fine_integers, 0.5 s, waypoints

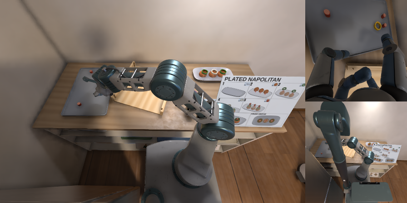R 474 437 95, 39 29 -87, 60 -80 0, 59, tips 0 -39 157, 100 0 155, 0 39 158, 24 0 99. Base. Head 0 58. Camera 10 163 699, 54 0 -84, 0 -100 0
47397,43747,9523,-27452,-9202,-7171,5853,0,-3887,15733,9985,0,15475,0,3867,15766,2357,0,9859,0,0,0,-15,10042

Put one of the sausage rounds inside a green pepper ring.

41792,63054,8513,-24690,-13658,-6384,5846,0,-3867,15728,10009,0,15463,0,3922,15785,2347,0,9857,-6,1,-2,-7,10042
